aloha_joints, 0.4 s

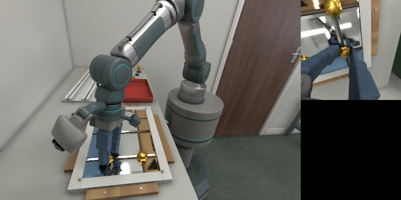R joints -45 38 84 4 47 69, 493 486 37, 9 17 -98, 44 88 20, 33. Torso joints 44. Base. Camera 440 808 405, -17 -86 -48, -99 15 8
[-0.790, 0.664, 1.459, 0.076, 0.825, 1.209, 0.37, 0.044, 0.000, 0.000, 0.000]

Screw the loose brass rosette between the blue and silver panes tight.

[-0.753, 0.717, 1.361, 0.226, 1.015, 0.142, 0.37, 0.044, 0.000, 0.000, 0.000]
